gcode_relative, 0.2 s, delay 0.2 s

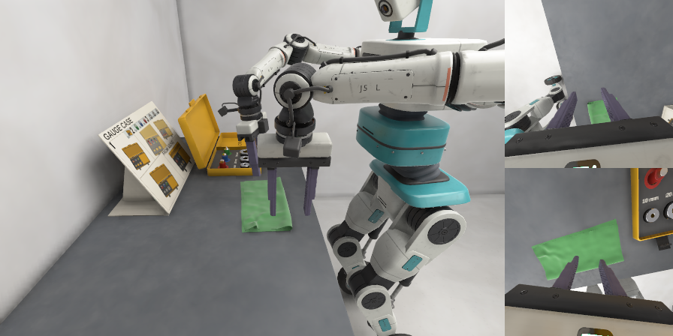R 491 41 109, -13 1 -99, -44 -90 5, 50. L 451 355 163, -1 -14 -99, 100 -8 0, 60. Base. Camera 546 845 497, -3 -90 -43, -100 5 -3

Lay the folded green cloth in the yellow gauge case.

T1 G91 G1 X-5.2 Y13.0 Z6.5 A0.0 B-2.9 C7.8 S49.8
